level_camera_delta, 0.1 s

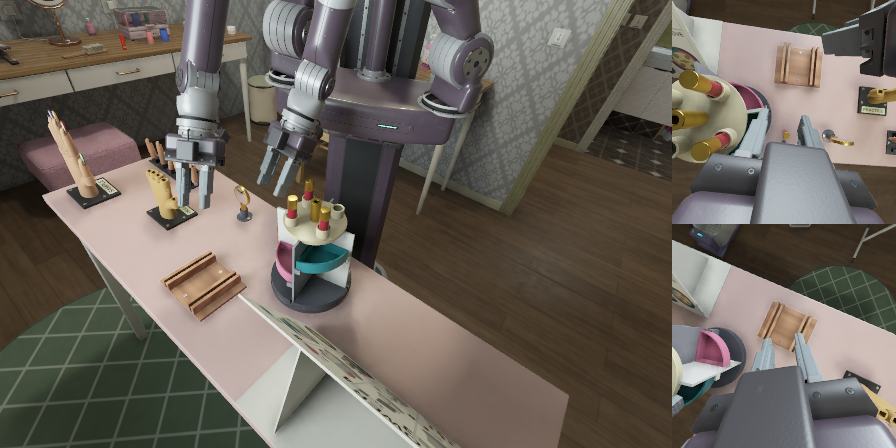R -241 415 513, -4 86 -50, -100 0 8, 31. L -97 404 572, -34 86 -38, -73 1 68, 44. Base. Camera 618, 6 66 75, 100 -9 0

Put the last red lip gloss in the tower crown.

R500500500 L505547527501511501500 B500500500
